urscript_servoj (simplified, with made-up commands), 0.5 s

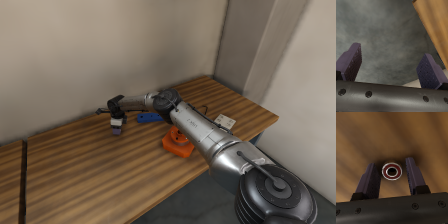R joints 82 52 -113 42 -63 57 -36, 610 -600 878, 19 7 -98, 32 -95 0, 45. L joints 101 27 -86 96 101 -98 71, 517 82 1158, 0 0 -100, 0 -100 0, 94. Torso joints 356. Base. Head -75 40. Camera 182 -82 1515, 20 -74 -65, -97 -26 0
right: servoj([1.4249, 0.9108, -1.9694, 0.7284, -1.0994, 0.9965, -0.6201])
right: rq_move(132)
left: servoj([1.7591, 0.4686, -1.4995, 1.6834, 1.7571, -1.7059, 1.2339])
left: rq_move(0)
set_torso([0.356])
set_base([0.000, 0.000, 0.0000])
set_head([-1.3083, 0.7017])

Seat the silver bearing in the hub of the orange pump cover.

right: servoj([1.4240, 0.9103, -1.9681, 0.7273, -1.0991, 0.9973, -0.6230])
right: rq_move(255)
